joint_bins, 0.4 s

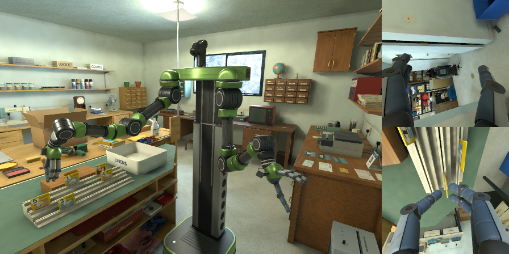R joints 1 58 46 -34 -88 -91, 827 -277 164, 27 10 -96, -4 100 9, 12, tips 0 -15 146, 12 14 147, -12 14 147. L joints 56 0 133 1 -101 -1, 370 638 195, 54 78 -31, -18 -25 -95, 126, tips 0 75 145, 12 -74 147, -12 -74 147. Torso joints 612. Base. Camera 1118 718 587, -79 -58 -22, -59 81 1

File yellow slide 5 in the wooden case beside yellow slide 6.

128 128 129 128 128 128 25 128 128 128 128 128 128 128 128 128 128 128 128 128 128 128 255 128 128 128 128 128 128 128 128 128 128 158 131 128
